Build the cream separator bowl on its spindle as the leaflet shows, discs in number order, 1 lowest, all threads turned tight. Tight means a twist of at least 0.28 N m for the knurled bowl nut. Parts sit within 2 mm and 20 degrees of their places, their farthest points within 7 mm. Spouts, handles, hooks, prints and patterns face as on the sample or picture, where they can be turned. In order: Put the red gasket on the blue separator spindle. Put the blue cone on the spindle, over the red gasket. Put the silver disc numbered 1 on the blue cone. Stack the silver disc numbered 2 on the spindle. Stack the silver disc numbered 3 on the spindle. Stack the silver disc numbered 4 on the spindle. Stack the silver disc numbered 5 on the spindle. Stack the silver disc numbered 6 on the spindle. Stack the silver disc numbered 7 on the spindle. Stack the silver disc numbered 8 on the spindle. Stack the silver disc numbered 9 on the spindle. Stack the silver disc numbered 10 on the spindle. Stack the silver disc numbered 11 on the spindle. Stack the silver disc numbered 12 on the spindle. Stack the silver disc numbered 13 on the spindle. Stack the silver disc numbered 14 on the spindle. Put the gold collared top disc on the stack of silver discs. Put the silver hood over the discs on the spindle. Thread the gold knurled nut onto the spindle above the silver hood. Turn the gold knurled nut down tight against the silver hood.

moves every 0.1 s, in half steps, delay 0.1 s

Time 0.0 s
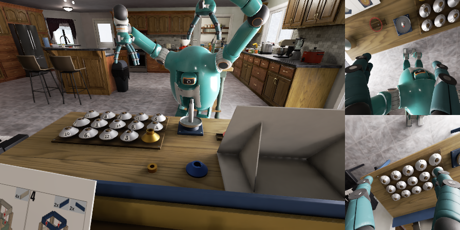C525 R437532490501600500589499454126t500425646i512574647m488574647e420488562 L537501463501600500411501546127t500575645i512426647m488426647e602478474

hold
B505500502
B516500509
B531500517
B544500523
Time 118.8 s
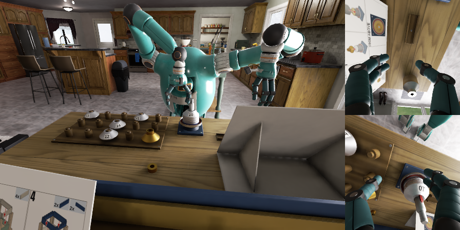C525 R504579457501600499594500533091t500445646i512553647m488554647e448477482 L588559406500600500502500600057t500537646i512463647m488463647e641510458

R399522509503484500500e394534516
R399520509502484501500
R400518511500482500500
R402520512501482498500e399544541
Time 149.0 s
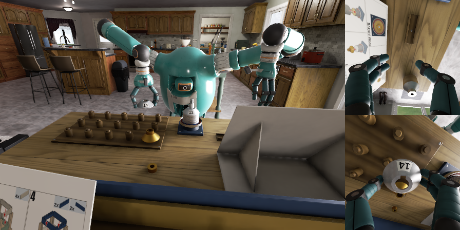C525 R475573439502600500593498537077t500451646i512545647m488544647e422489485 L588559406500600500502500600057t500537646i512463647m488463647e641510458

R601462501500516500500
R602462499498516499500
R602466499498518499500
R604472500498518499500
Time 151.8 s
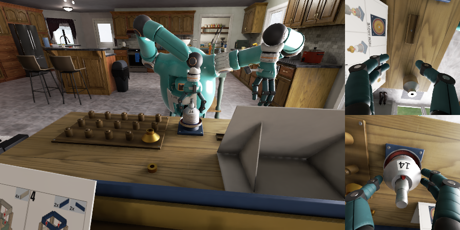C525 R526583440501600500600499509085t500446646i512549647m488549647e466490469 L588559406500600500502500600057t500537646i512463647m488463647e641510458

R501496496t500499500i500504500m500504500
R502480481t500499500m500504500
R504464462
R503454441
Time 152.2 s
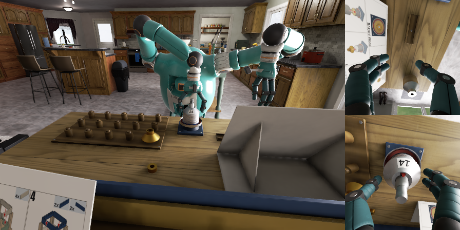C525 R527580437501600500600499509091t500445646i512553647m488553647e466490469 L588559406500600500502500600057t500537646i512463647m488463647e641510458

R496458431
R464482436500490500500
R428508449500478500500
R404522460500472500500
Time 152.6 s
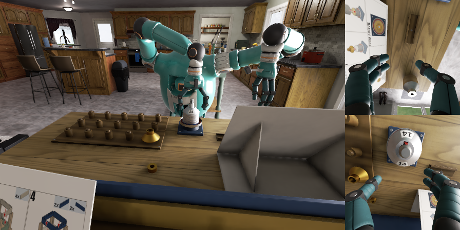C525 R522574423501600500599499514091t500445646i512553647m488554647e462494466 L588559406500600500502500600057t500537646i512463647m488463647e641510458

R399528469500472500500
R401532471500472500500
R401532471501472498500
R403530472501474498500
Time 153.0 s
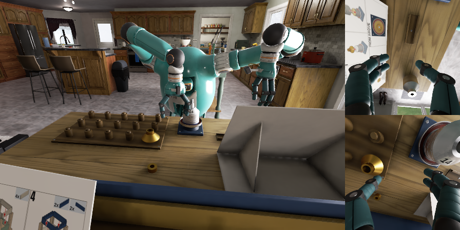C525 R500580416501600500594498535091t500445646i512553647m488554647e446500466 L588559406500600500502500600057t500537646i512463647m488463647e641510458

R405532472500474500500
R420536475500472500500
R438542482500472500500
R465558490500476500500
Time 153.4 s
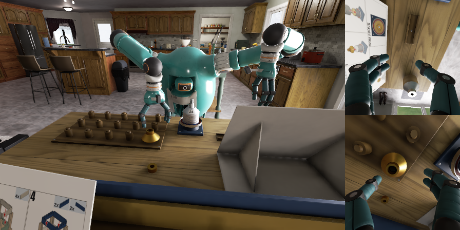C525 R481588410503600501584497553091t500445646i512553647m488554647e435508466 L588559406500600500502500600057t500537646i512463647m488463647e641510458

R488570496500482500500
R500562500500490500500
R503546500
R502524501
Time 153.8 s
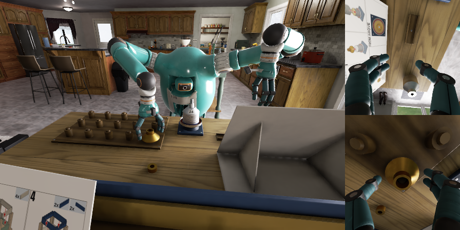C525 R478601409503600502578497563091t500445646i512553647m488554647e435515464 L588559406500600500502500600057t500537646i512463647m488463647e641510458

hold
R500500500
hold
hold
hold
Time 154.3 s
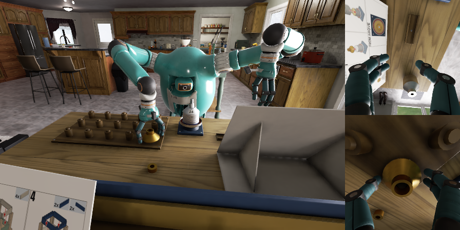C525 R478603409503600501578497563091t500445646i512553647m488554647e435516464 L588559406500600500502500600057t500537646i512463647m488463647e641510458

R498500499t500506500i500497500m500497500
Rt500507500i500496500m500496500
Ri500496500
Rt500502500i500496500m500496500
Ri500496500m500496500
Rt500501500i500496500m500496500
Rt500502500i500501500m500496500
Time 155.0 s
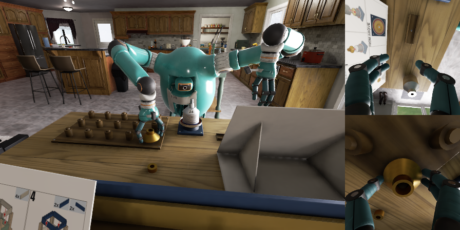C525 R478603409503600501578497563080t500450646i512548647m488546647e435516464 L588559406500600500502500600057t500537646i512463647m488463647e641510458

Rt500498500i500501500m500496500
Rt500500499i500499500m500500499
Rt500504500i500496500m500498500
Rt500508500i500493500m500495500
Rt500509500i500493500m500493500
R500496500
R500474500t500510500i500492500m500492500
R503448502
R514426508e505452514
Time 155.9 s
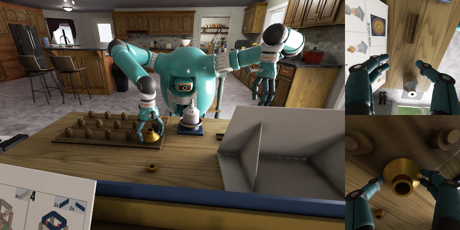C525 R478600409503600501578497563077t500452646i512546647m488545647e434513465 L588559405500600500502500600057t500537646i512463647m488463647e641510458

R529418518
R549420531
R566430542
R572432544
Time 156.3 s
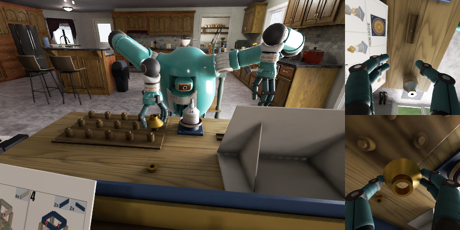C525 R486583414503600501578497563077t500452646i512546647m488545647e438501468 L588559406500600500502500600057t500537646i512463647m488463647e641510458

R574434545500502500500
R575434546
R577438548
R580448550
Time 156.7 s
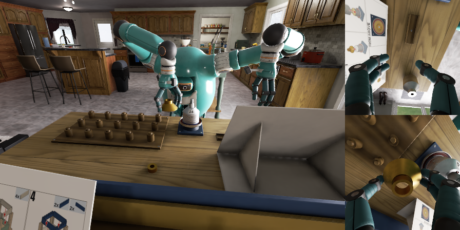C525 R502568425502600501578498562077t500452646i512546647m488545647e445492471 L588559406500600500502500600057t500537646i512463647m488463647e641510458

R585462554
R586480552
R581494549e558480504
R554518535
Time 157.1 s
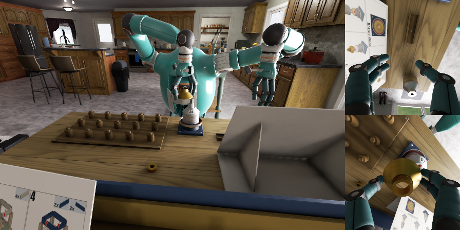C525 R521562436502600501578498562077t500452646i512546647m488545647e457486472 L588559406500600500502500600057t500537646i512463647m488463647e641510458

R528538519
R508548506
R500544500
R498528499
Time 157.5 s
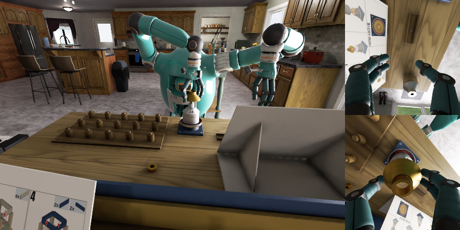C525 R526570440502600501578498562077t500452646i512546647m488545647e461489470 L588559406500600500503500600057t500537646i512463647m488463647e641510458

hold
hold
hold
R501514498500500503500
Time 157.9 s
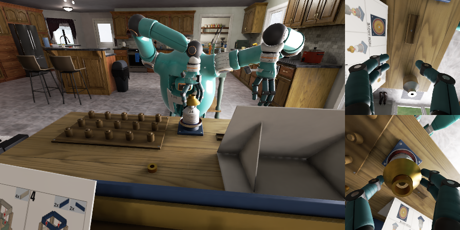C525 R526572440502600501578497562077t500452646i512546647m488545647e461489469 L588559406500600500502500600057t500537646i512463647m488463647e641510458

R502528497501498506500
R501536498
R500536500t500507500i500494500m500494500
R499530502t500502500i500498500m500498500
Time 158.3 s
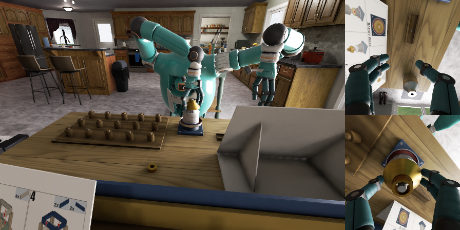C525 R527579440500600502578499563077t500452646i512546647m488545647e463492467 L588559406500600500502500600057t500537646i512463647m488463647e641510458

R500522500t500499500i500501500m500501500
R500512500t500498500i500502500m500502500
Rt500497500i500504500m500504500
Rt500496500i500504500m500504500
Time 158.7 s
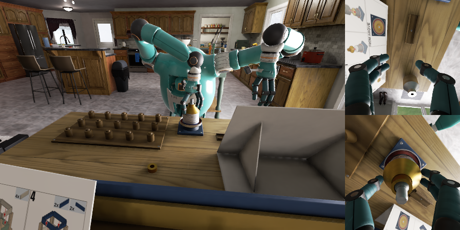C525 R527582440500600502578499563083t500449646i512549647m488548647e464494466 L588559406500600500502500600057t500537646i512463647m488463647e641510458

Rt500497500m500504500
R498496503t500499500
R489482514
R478464528
R464454543
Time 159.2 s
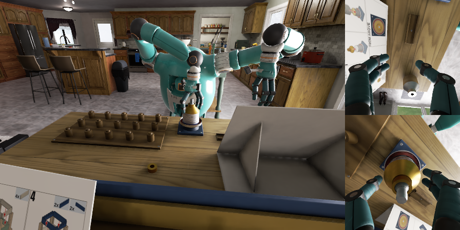C525 R525579442500600502578499563087t500447646i512551647m488551647e460490469 L588559405500600500502500600057t500537646i512463647m488463647e641510458

R453454550
R434462545
R414472532t500506500i500497500m500496500
R403480520t500514500i500489500m500489500
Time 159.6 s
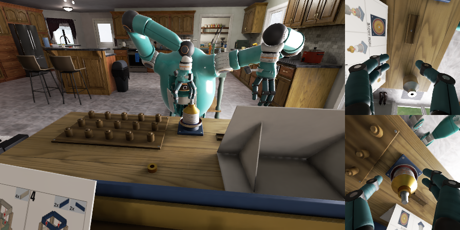C525 R512570451500600501578499563087t500447646i512551647m488551647e445483477 L588559406500600500502500600057t500537646i512463647m488463647e641510458

R399486512t500512500m500489500
R399488509t500508500i500489500m500488500e415500550
R399488509i500488500m500488500e418502555
R399486509t500504500i500488500m500488500
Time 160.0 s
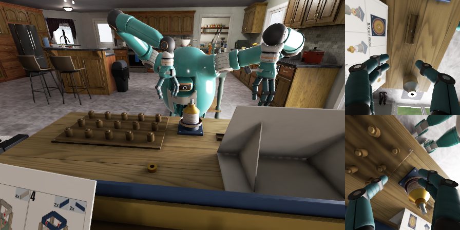C525 R490567454500600501578499563062t500460646i512539647m488538647e426483488 L588559406500600500503500600057t500537646i512463647m488463647e641511458

R399486509t500510500i500495500m500495500
R397488508t500503500
R399486509t500504499i500496499m500496499
R399486509500502500500t500504500i500497500m500498500
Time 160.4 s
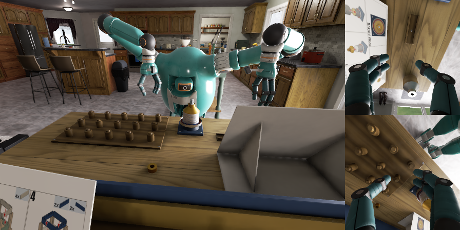C525 R468564456500600501578500563048t500466646i512532647m488531647e409488502 L588559406500600500502500600057t500537646i512463647m488463647e641510458

R399486509t500504499i500498499e447524570
R399488509t500507499i500496499m500496499e455526567
R400486508t500501500i500499500m500499500e461528563
R400488508e466530560
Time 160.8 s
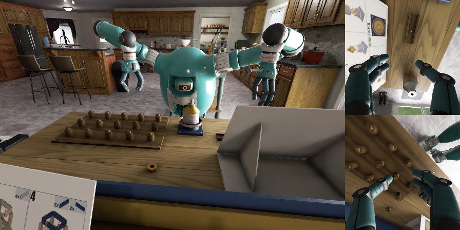C525 R445561458500600500578499562039t500472645i512527646m488527646e398494518 L588559406500600500502500600057t500537646i512463647m488463647e641510458

R408488507i500501501e475524551
R429492506i500501500m500501500
R453494504
R476498501
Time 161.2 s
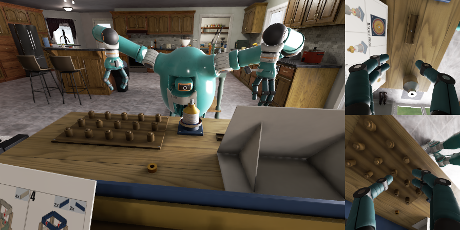C525 R427559459500600500578500562041t500470645i512528647m488528647e394499527 L588559406500600500502500600057t500537646i512463647m488463647e641510458

hold
hold
hold
hold
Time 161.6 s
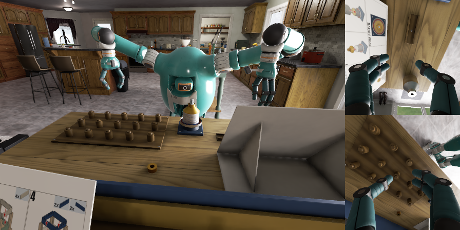C525 R425559459500600500578500562041t500470645i512528646m488528647e393499527 L588559406500600500502500600057t500537646i512463647m488463647e641510458

B500500501
B502501510
B506503525
B511505542
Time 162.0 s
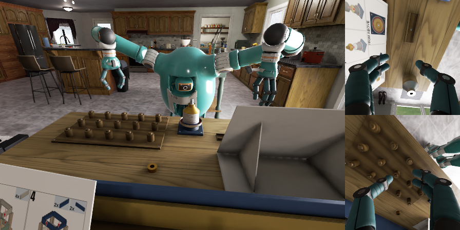C525 R428558455500600500576500565041t500470645i512528646m488528647e394499521 L593559407500600500499500600057t500537646i512463647m488463647e644510461

B514507555
B515508563
B515508564
R500498503 B514507558
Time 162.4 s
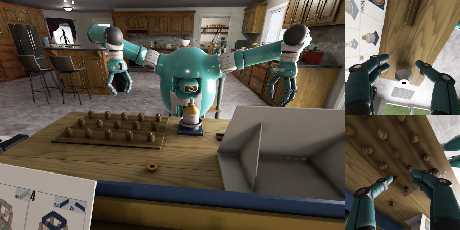C525 R446559431500600500563500577041t500470645i512528646m488528647e400499490 L616559413500600500481500598057t500537646i512463647m488463647e657510476

B512505547
B508503531
B503501514
hold
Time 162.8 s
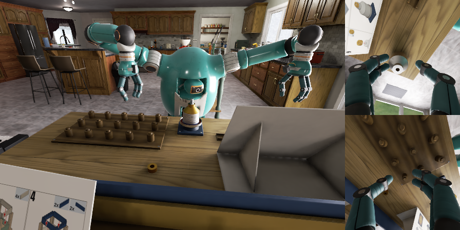C525 R458559419499600500555500584041t500470645i512528646m488528647e406499473 L629559419499600500471500596057t500537646i512463647m488463647e663510486

hold
hold
hold
hold
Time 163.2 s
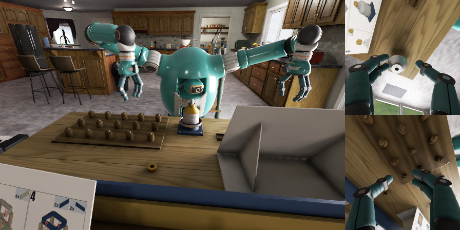C525 R457558420500600500555500583041t500470645i512528646m488528647e406499474 L628559419500600500471500596057t500537646i512463647m488463647e662510486

hold
L522512502500486500500
L543526503500472500500
L555536505500466500500
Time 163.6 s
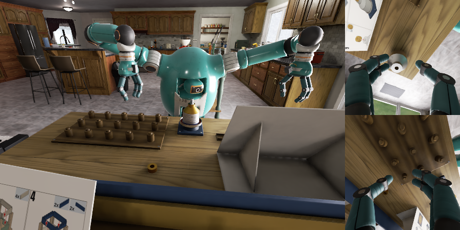C525 R457558420500600500555500583041t500470645i512528646m488528647e406499474 L633562420500600500462500592057t500537646i512463647m488463647e663512488

L560538504500464500500
L563542504500462500500
L562544505500462500500
L549544503500462500500
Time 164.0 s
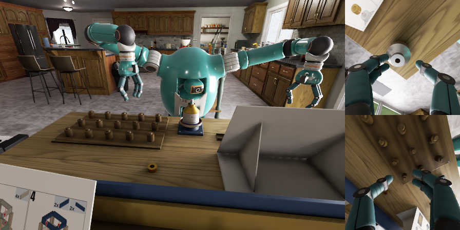C525 R457558420500600500555500583041t500470645i512528646m488528647e406499474 L646571421499600500437499578057t500537646i512463647m488463647e665514494

L530538501498464499500
L514524501498478499500
hold
hold
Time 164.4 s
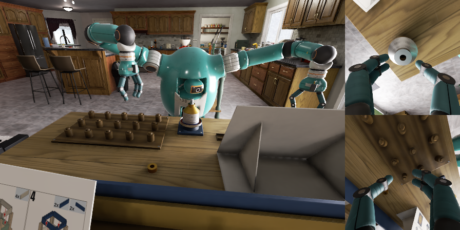C525 R457558420500600500555500583041t500470645i512528646m488528647e406499474 L651576421500600500425500566057t500537646i512463647m488463647e665515495

hold
L499514502
L498530503
L499536504
L499534504
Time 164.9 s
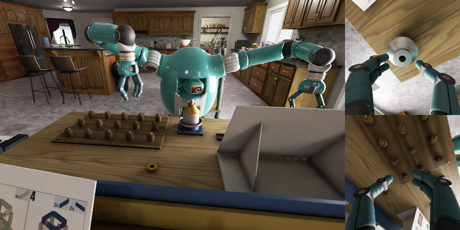C525 R457558420500600500555500583041t500470645i512528646m488528647e406499474 L650580421500600500425500566057t500537646i512463647m488463647e666515495

L499530502
L500524500
L500512500
hold
